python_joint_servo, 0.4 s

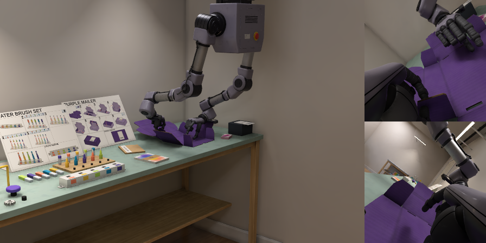R joints 1 -6 63 69 -78 -113, 310 12 38, 2 58 -82, 4 82 58, 45, tips 16 6 122, 24 90 126, 5 43 74, -11 40 66, -27 38 60. L joints 9 3 70 55 -72 -94, 445 137 62, 12 -23 -97, -20 95 -25, 0, tips 14 -38 109, 21 -50 110, 5 -45 63, -12 -42 56, -27 -39 52. Torso joints 751. Base. Camera -1495 2268 693, 63 -76 -19, -77 -64 0
right.servo_j([0.018, -0.105, 1.103, 1.211, -1.357, -1.974])
right.gripper.move(0.045)
right.move_thumb(0.016, 0.006, 0.122)
right.move_index(0.024, 0.090, 0.126)
right.move_middle(0.005, 0.043, 0.074)
right.move_ring(-0.011, 0.040, 0.066)
right.move_little(-0.027, 0.038, 0.060)
left.servo_j([0.163, 0.048, 1.229, 0.963, -1.258, -1.637])
left.gripper.move(0.000)
left.move_thumb(0.014, -0.038, 0.109)
left.move_index(0.021, -0.050, 0.110)
left.move_middle(0.005, -0.045, 0.063)
left.move_ring(-0.012, -0.042, 0.056)
left.move_little(-0.027, -0.039, 0.052)
torso.move(0.751)
base.move(0.000, 0.000, 0.000)

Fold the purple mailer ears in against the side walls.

right.servo_j([0.034, -0.100, 1.052, 1.236, -1.352, -2.016])
right.gripper.move(0.060)
right.move_thumb(0.012, -0.008, 0.120)
right.move_middle(0.005, 0.044, 0.075)
right.move_little(-0.027, 0.038, 0.059)
left.servo_j([-0.064, 0.058, 1.472, 1.069, -1.094, -1.878])
left.move_thumb(0.020, -0.063, 0.090)
left.move_index(0.019, -0.027, 0.088)
left.move_ring(-0.012, -0.043, 0.055)
left.move_little(-0.027, -0.040, 0.051)
